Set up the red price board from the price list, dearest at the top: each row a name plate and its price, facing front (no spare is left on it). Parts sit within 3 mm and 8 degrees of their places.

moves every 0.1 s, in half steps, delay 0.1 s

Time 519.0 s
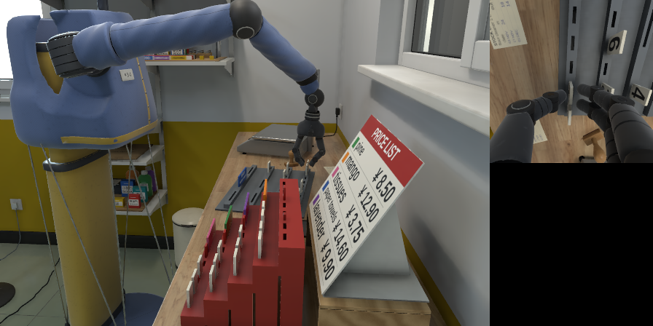C518 R562627654494600502403493524015t500481677i515518678m485519678e494490587

R498510501t500506500i500495500m500495500
Rt500506500i500495500m500495500
Rt500506500i500495500m500495500
Rt500501500i500498500m500499500
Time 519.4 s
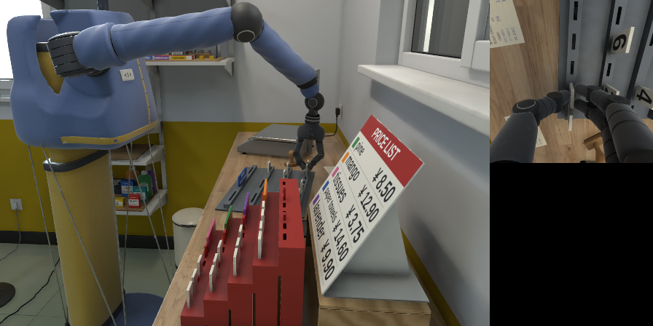C518 R562630654494600502403493524004t500487677i515513678m485515678e494491587

R497498502t500510495i500492497m500493497
Rt500519489i500485492m500486493
Rt500527485i500479490m500480491
R498496501t500525486i500480490m500481491
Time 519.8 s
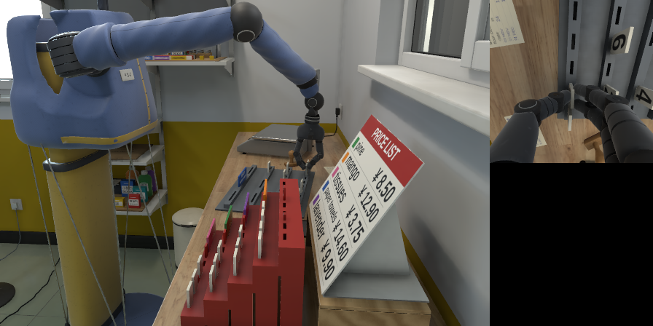C518 R562630654494600502403493524000t500490676i515512678m485513677e494491587

R498492501
R498484501
R498476501
R496466498
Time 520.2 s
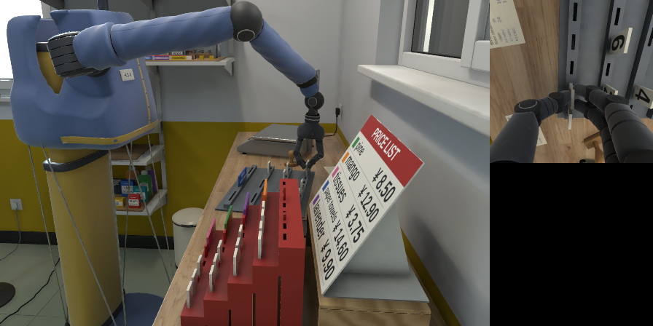C518 R562628654494600502403493524000t500490676i515512678m485513677e494490586

R493460488500504500500
R489460465500512500500
R482464441500518500500
R478466418500526500500e485478418
